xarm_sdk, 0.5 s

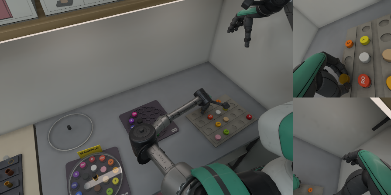R 570 -133 423, 0 0 -100, 100 0 0, 96, tips 15 -12 123, 21 106 124, 4 106 125, -13 107 122, -28 104 102. L 537 -48 27, 0 0 -100, -77 64 0, 19, tips 15 -29 124, 24 -63 125, 6 -63 125, -10 -40 64, -21 -39 58. Base. Camera -14 377 821, 66 -14 -73, -24 -97 -3
right.set_servo_cartesian([570.2, -132.8, 423.5, -179.9, 0.0, 90.0])
right.set_gripper_position(850)
right.move_thumb(14.9, -12.0, 123.1)
right.move_index(21.1, 105.6, 124.2)
right.move_middle(3.9, 106.3, 125.3)
right.move_ring(-12.5, 106.7, 121.6)
right.move_little(-28.1, 104.4, 102.2)
left.set_servo_cartesian([537.0, -48.4, 26.8, 179.9, 0.3, -129.6])
left.set_gripper_position(167)
left.move_thumb(15.3, -29.2, 123.7)
left.move_index(23.8, -62.9, 125.2)
left.move_middle(6.0, -63.2, 125.1)
left.move_ring(-9.9, -40.2, 64.1)
left.move_little(-21.1, -39.0, 58.0)
base.move(0.0, 0.0, 0.0)

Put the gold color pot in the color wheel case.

right.set_servo_cartesian([569.9, -132.6, 423.7, -180.0, 0.0, 90.0])
left.set_servo_cartesian([537.6, -3.1, 70.8, 180.0, 0.4, -128.2])
left.set_gripper_position(29)
left.move_thumb(16.2, -44.4, 119.0)
left.move_index(22.8, -53.9, 123.2)
left.move_middle(5.9, -55.7, 122.1)
left.move_ring(-9.8, -40.2, 58.6)
left.move_little(-20.9, -39.7, 54.5)
